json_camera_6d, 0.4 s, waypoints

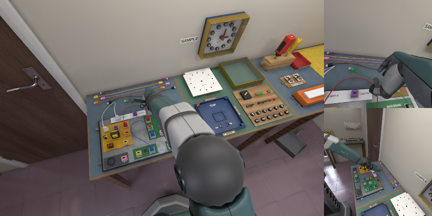R -97 -35 784, -43 40 81, 20 -84 51, 11, tips 17 29 106, 17 65 108, 7 44 74. Base. Head 77 58. Camera 742, 0 -52 -85
{"arm": {"position": [-0.097, -0.035, 0.784], "rotation": [-0.882, -0.380, -0.277, 0.200, -0.836, 0.512], "gripper": 0.011, "thumb": [0.017, 0.029, 0.106], "index": [0.017, 0.065, 0.108], "middle": [0.007, 0.044, 0.074]}, "base": [0.000, 0.000, 0.000], "head": [1.350, 1.019]}

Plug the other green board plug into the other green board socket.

{"arm": {"position": [-0.195, -0.046, 0.886], "rotation": [-0.890, -0.318, -0.326, 0.115, -0.850, 0.514], "gripper": 0.011, "thumb": [0.017, 0.029, 0.106], "index": [0.017, 0.066, 0.107], "middle": [0.007, 0.044, 0.074]}, "base": [0.000, 0.000, 0.000], "head": [1.348, 1.019]}
